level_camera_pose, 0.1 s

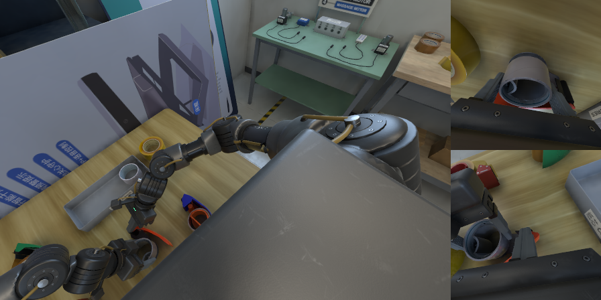R -337 684 142, -51 73 -47, -68 -1 73, 0. L -285 711 71, 21 94 27, -79 0 61, 81. Base. Camera 757, 0 82 58, 100 0 0
R416671286449573453432499573000 L429678268521594527421500561081 B500500500

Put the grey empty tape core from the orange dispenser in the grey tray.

R416674286451574454432500573000 L427676267523594525425500567079
